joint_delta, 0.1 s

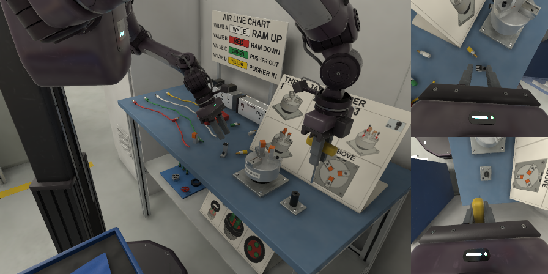R joints 112 25 -138 80 -55 26 -157, 573 -217 216, 0 0 -100, 85 53 0, 17. L joints 2 51 -40 118 -32 -43 -122, 411 134 86, 45 -28 -85, -56 -83 -2, 31. Torso joints 893. Base. Camera 270 -707 581, 8 85 -51, 100 -9 0

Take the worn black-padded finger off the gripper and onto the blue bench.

R500500500500500500500483 L548555517526345582480504 B500500500
